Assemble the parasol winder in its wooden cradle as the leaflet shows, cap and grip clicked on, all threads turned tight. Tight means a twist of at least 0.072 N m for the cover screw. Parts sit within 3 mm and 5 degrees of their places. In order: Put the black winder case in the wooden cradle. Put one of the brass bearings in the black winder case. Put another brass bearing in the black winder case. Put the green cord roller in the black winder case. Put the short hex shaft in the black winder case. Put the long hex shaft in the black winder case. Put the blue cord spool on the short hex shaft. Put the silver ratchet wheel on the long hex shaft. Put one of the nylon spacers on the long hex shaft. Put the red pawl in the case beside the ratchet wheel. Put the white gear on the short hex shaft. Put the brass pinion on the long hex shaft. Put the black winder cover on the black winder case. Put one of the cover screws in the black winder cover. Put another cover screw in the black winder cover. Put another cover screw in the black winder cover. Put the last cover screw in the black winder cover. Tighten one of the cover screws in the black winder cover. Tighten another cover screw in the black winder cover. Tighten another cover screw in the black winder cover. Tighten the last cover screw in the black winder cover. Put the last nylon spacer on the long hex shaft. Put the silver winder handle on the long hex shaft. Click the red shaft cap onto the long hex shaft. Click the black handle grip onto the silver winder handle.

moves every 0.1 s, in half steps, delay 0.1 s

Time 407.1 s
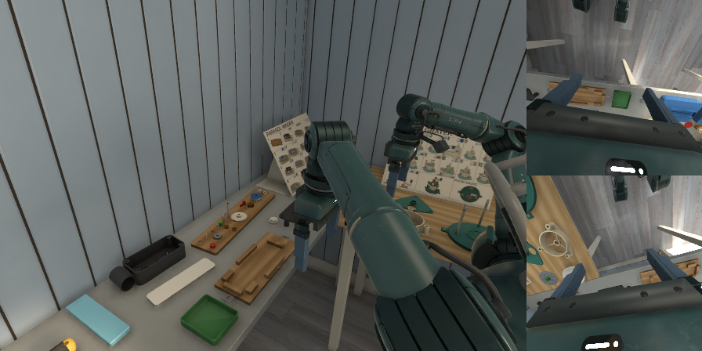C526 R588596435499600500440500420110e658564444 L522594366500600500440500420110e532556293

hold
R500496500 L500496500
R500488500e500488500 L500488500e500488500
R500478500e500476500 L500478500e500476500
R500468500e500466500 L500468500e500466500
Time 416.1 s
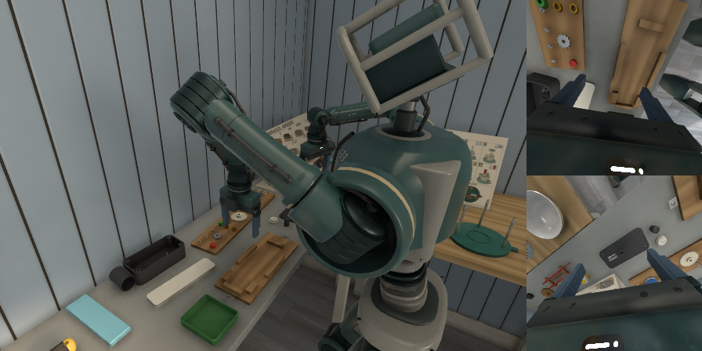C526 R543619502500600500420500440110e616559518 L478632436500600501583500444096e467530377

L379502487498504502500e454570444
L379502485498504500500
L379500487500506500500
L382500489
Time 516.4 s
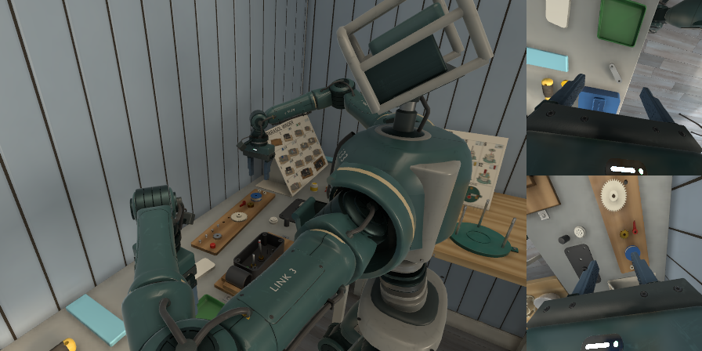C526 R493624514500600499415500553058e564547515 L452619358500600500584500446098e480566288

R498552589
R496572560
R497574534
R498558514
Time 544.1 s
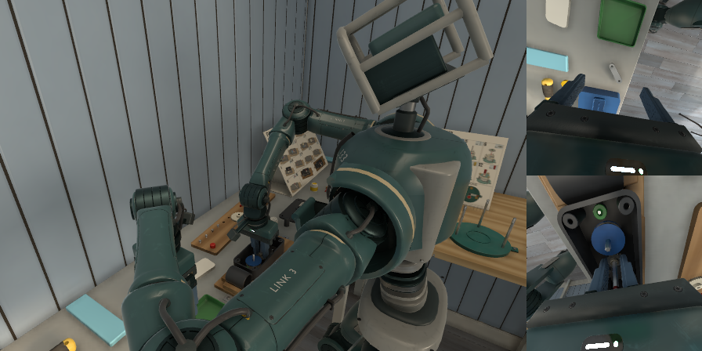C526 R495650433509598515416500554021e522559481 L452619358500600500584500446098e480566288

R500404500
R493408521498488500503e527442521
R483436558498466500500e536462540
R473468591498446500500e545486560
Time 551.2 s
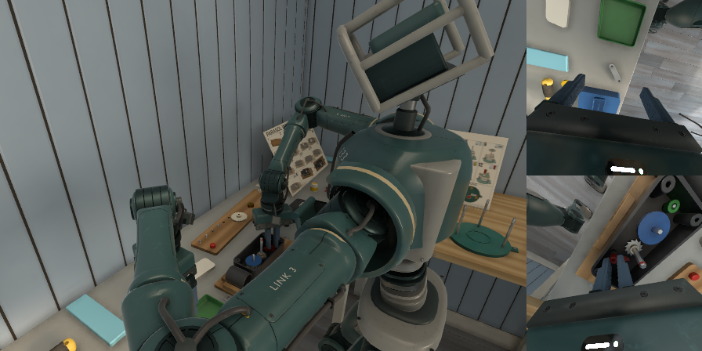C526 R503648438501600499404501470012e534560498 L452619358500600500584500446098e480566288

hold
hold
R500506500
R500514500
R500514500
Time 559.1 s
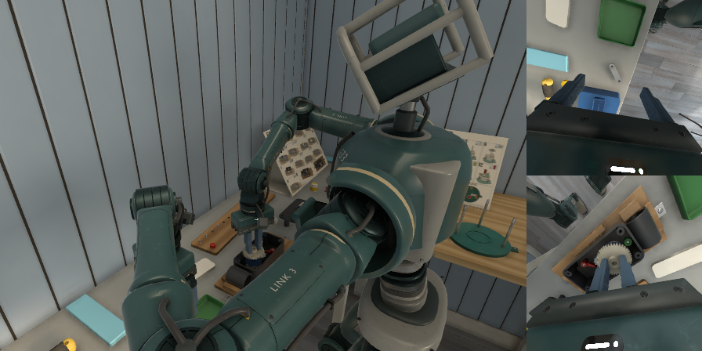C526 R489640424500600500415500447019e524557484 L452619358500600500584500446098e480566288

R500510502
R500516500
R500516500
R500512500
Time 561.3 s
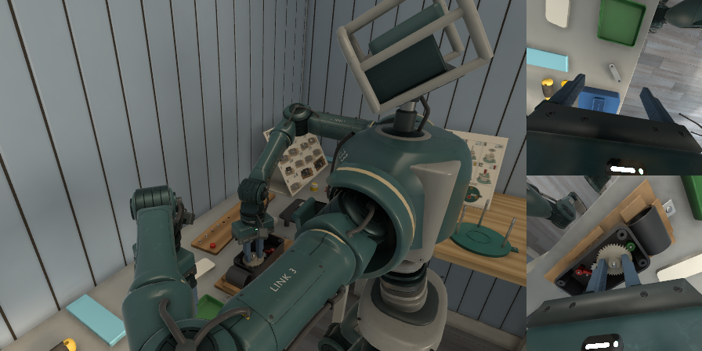C526 R489647424500600500415500447027e523561483 L452619358500600500584500446098e480566288

R500412514500504500500
R498420540500514500510
R497458581500528500500
R497490609500538500500
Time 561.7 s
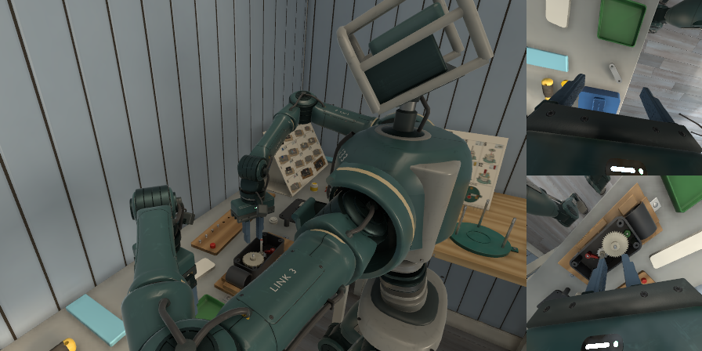C526 R489631428500600500413500451032e528552488 L452619358500600500584500446098e480566288

R497502619500542498500e559492564
R497502619500542498500
R495500617502542500500
R497502617502542500500
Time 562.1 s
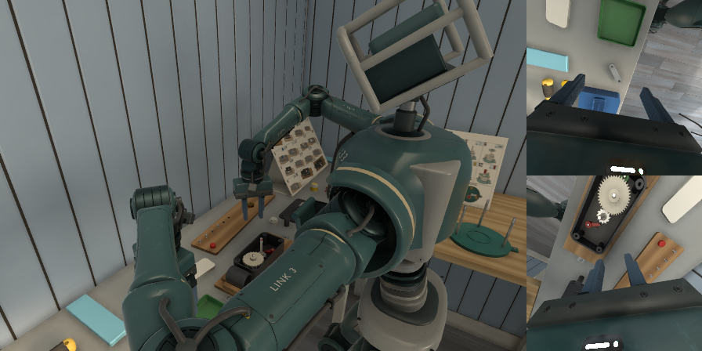C526 R489630453500600499402500479037e540550501 L452619358500600500584500446098e480566288

R497502619500542500500
R497502619500540498500
R495500617502540500500
R495500617502542500500e535502520
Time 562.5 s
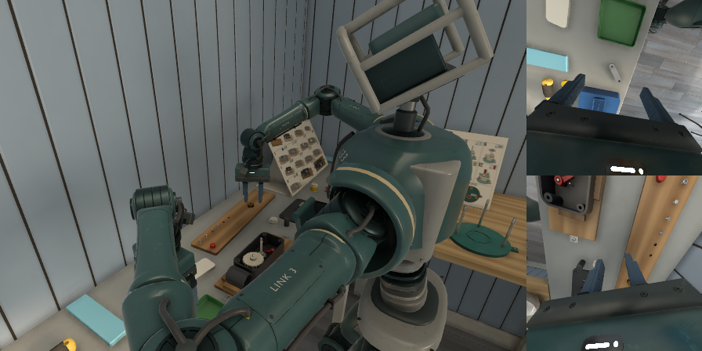C526 R488630478500600499401500510037e552552511 L452619358500600500584500446098e480566288

R497502617500542500500
R496506613500540500500
R498516603502536498500
R499534583502528498500
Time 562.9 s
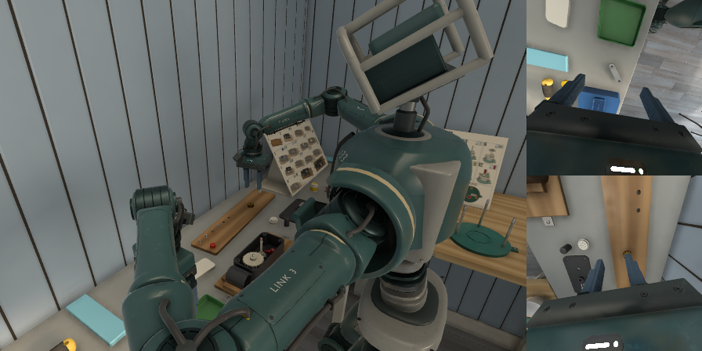C526 R487630503500600499408500540037e558554515 L452619358500600500584500446098e480566288

R497554556502520500500
R499560532500512502500
R500550512
R499530504
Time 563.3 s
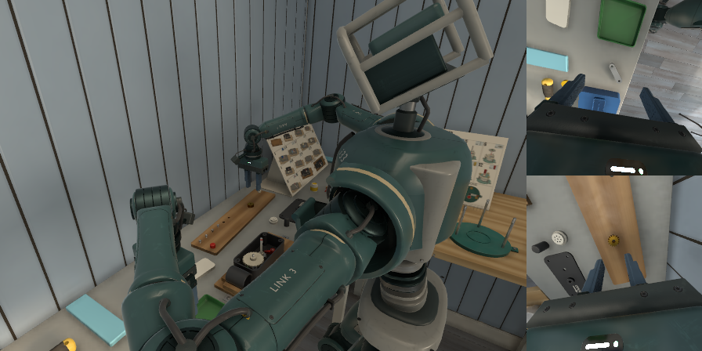C526 R487640516500600499416501554037e558561515 L452619358500600500584500446098e480566288

R498512500502500500500
hold
hold
hold
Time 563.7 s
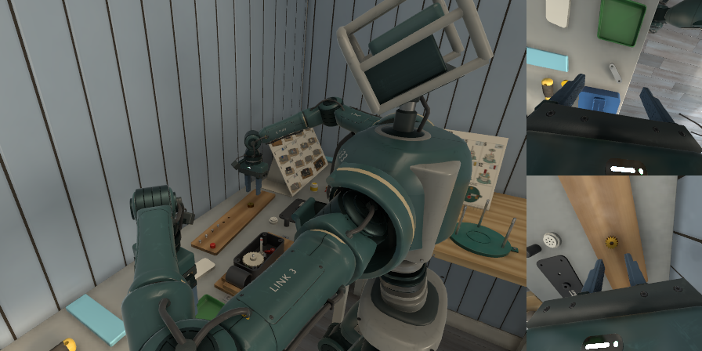C526 R487644517500600500416500555037e557563515 L452619358500600500584500446098e480566288

R495518491500518500500
R491536482500534500500
R491546482500536500500
R494544487500528500500e483516491
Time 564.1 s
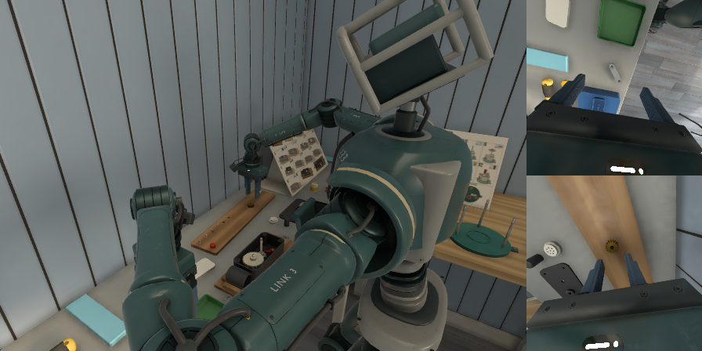C526 R486648515500600500424500565037e555565514 L452619358500600500584500446098e480566288

R497538493500516500500e485510492
R499530496e490512496
R500516500
R500504500500500500463
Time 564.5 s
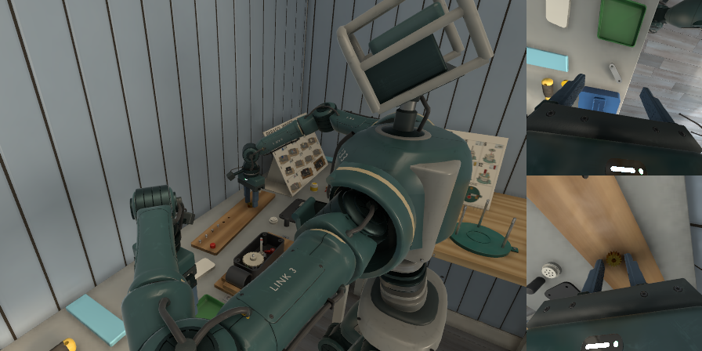C526 R485656513500600500433500575037e552568513 L452619358500600500584500446098e480566288

hold
hold
hold
hold
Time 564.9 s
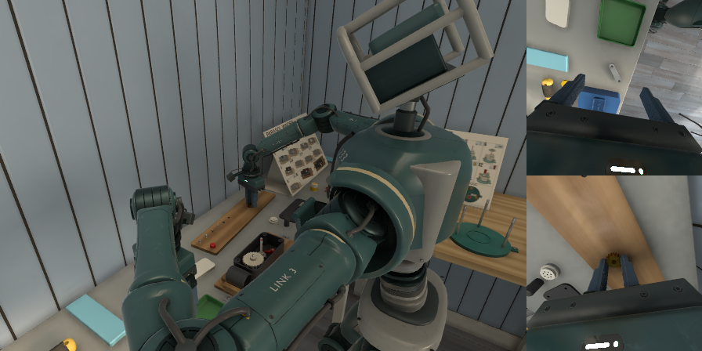C526 R485656513500600500433500575023e552568513 L452619358500600500584500446098e480566288

hold
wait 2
R500472500
R501442496
R501412484500498500500
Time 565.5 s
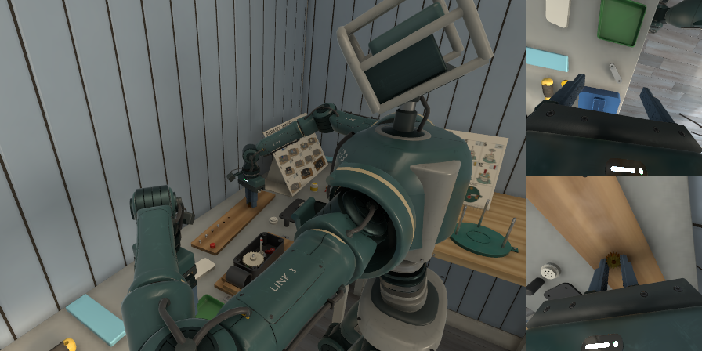C526 R485655513500600500433500575022e553567513 L452619358500600500584500446098e480566288

R505398468500496500500
R507402442500492500500
R513420417500490500500
R517448397500486498500e498456489
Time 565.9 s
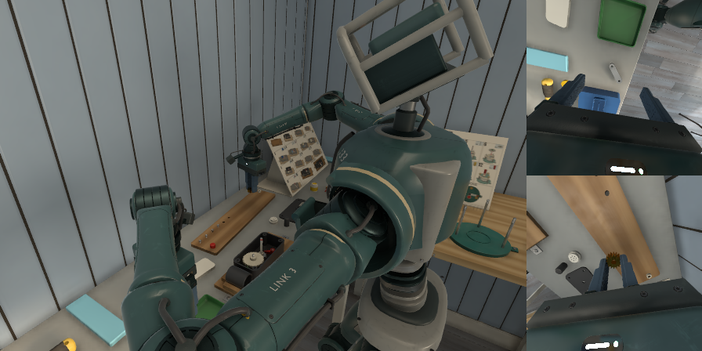C526 R486635506499600500431499572022e557556514 L452619358500600500584500446098e480566288

R516470385498486498500e486464484
R517488379498486500500
R519496380498484500500
R519498380498484500500
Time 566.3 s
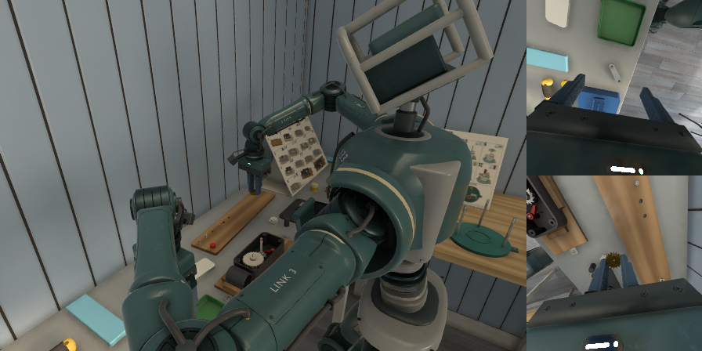C526 R490627482500600500424500565022e555549511 L452619358500600500584500446098e480566288

R519500380500484500500
R519500380500486500500
R519500382498486500500e447486453
R517504393498486500500
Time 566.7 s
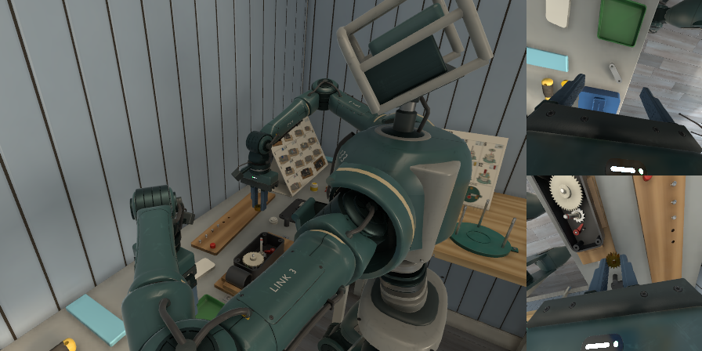C526 R494627456500600501417500556022e545546504 L452619358500600500584500446098e480566288

R514512411500488500500
R509524443
R504530474498496500500
R501522494
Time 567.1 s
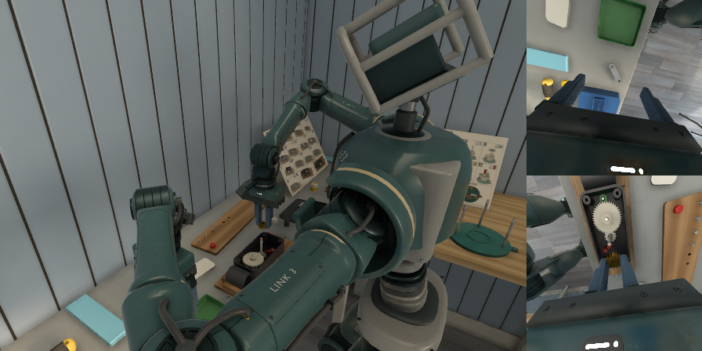C526 R497630438500600501413500549022e535545495 L452619358500600500584500446098e480566288

hold
hold
hold
R495504493
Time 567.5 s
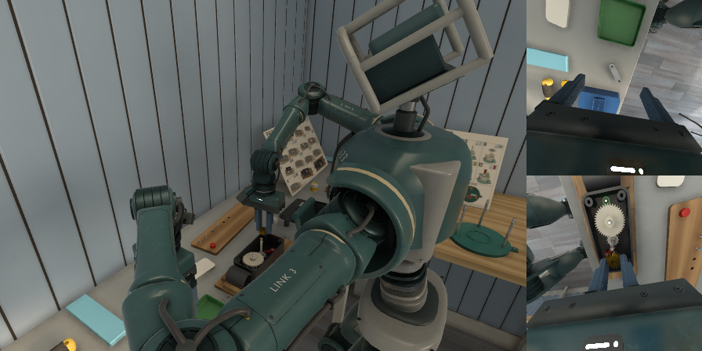C526 R497632437500600500412500548022e534547494 L452619358500600500584500446098e480566288

R492510487
R492510487
R496510489
R499512494
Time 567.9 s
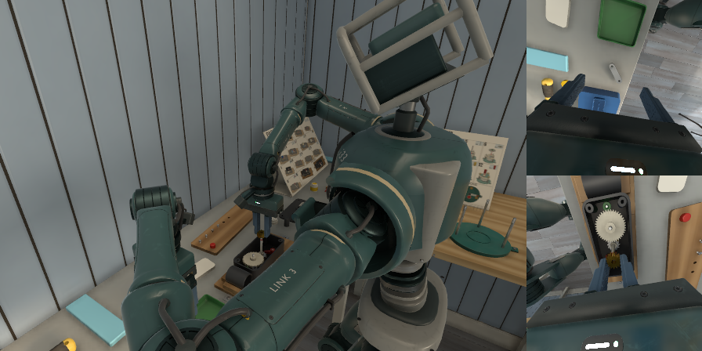C526 R495634434500600500412500548022e532548492 L452619358500600500584500446098e480566288

R500514498
R500512500
R500510500
hold
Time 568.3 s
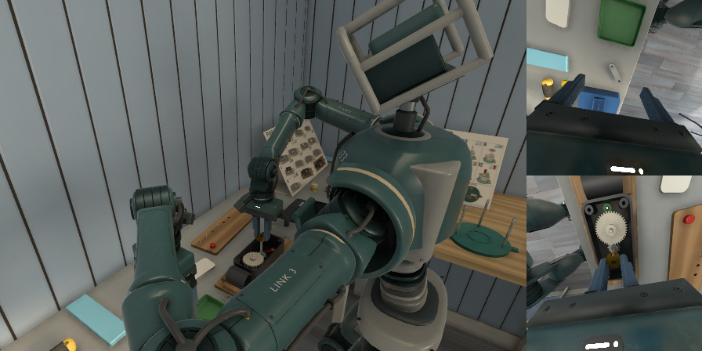C526 R495637434500600500412500548022e531550492 L452619358500600500584500446098e480566288

hold
hold
R500516500500504500500
R500530500
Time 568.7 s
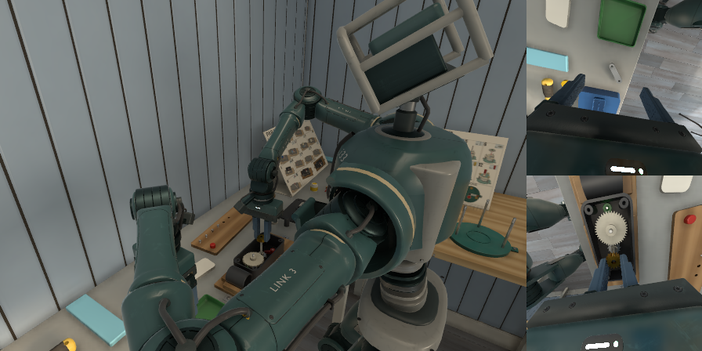C526 R495638434500600500412500548022e531550492 L452619358500600500584500446098e480566288

R500536500500504500500
R500532500500504500500
R502530500500504500500
R500526500
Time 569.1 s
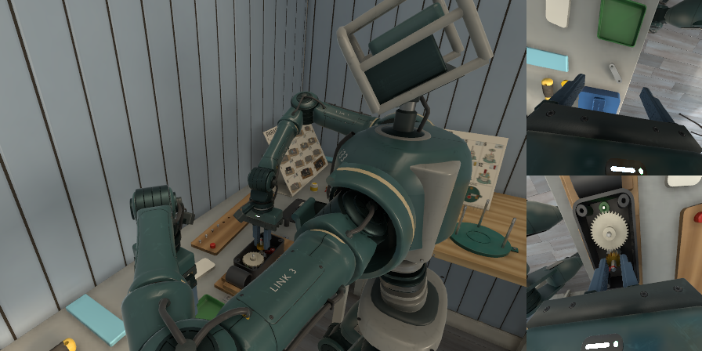C526 R495645434500600500414501551022e529555491 L452619358500600500584500446098e480566288

R500522500500504500500
R500516500
R500510500
hold
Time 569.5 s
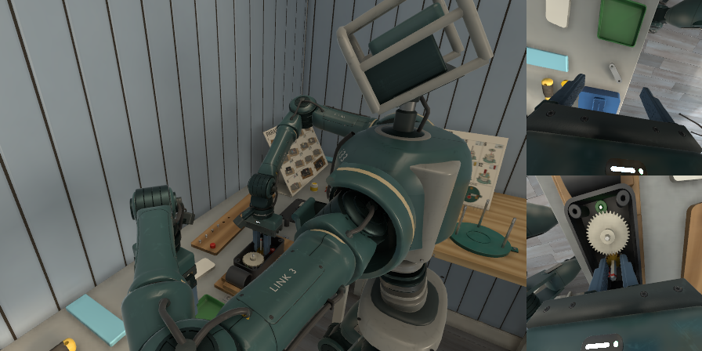C526 R495649434500600500415500553022e528558490 L452619358500600500584500446098e480566288

hold
R500504500500500500510
R500504500500500500508
hold
hold
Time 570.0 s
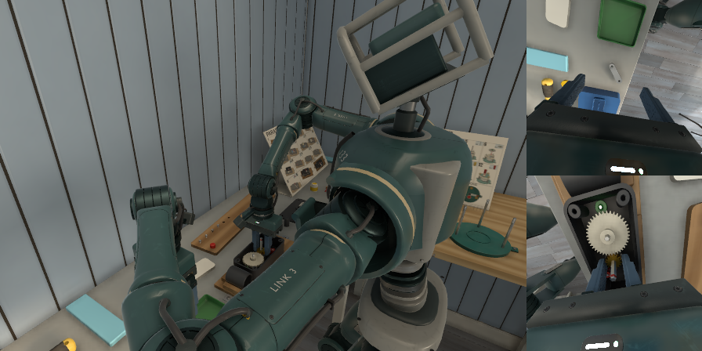C526 R495650434500600500415500553030e528558490 L452619358500600500584500446098e480566288

R500494500
R500470500e506478503
R500442502e513458506
R503412509500504500500
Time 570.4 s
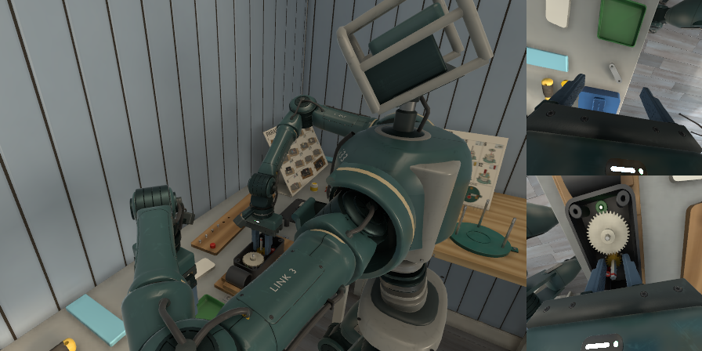C526 R495647434500600500415500553030e529556490 L452619358500600500584500446098e480566288

R511400520500510500506
R530432555500526500500
R547474589500544500500
R558496607500552498500e590486571
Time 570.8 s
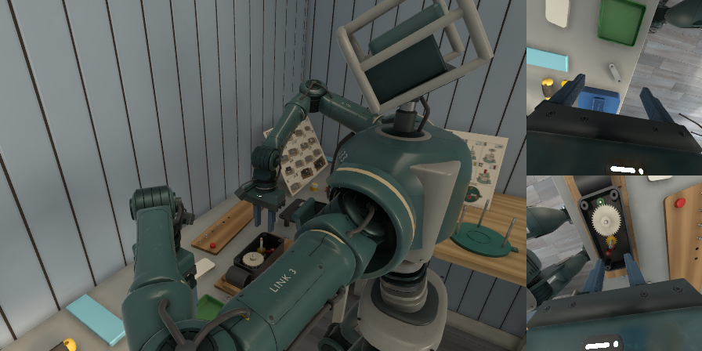C526 R498630440499600500421500561036e537545497 L452619358500600500584500446098e480566288

R559500611500554498500e599488567
R557500609502554498500e604494559
R559502611502556498500e611502552
R559502611500556498500e620518550
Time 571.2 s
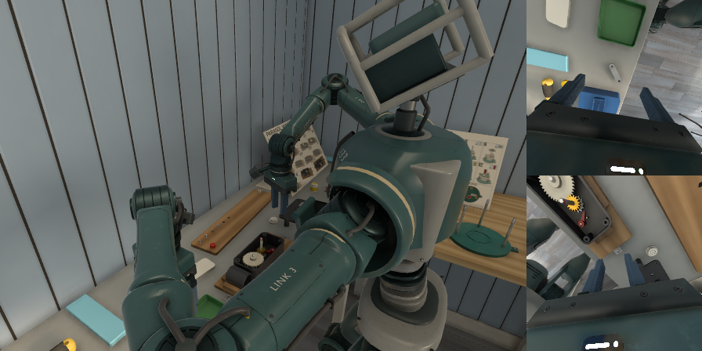C526 R511629462500600500450500587036e559543511 L452619358500600500584500446098e480566288

R557500609500554500500e628538545
R557500609502552500500e630556535
R557502609502554498500e622552520
R556506606502552498500e609546505
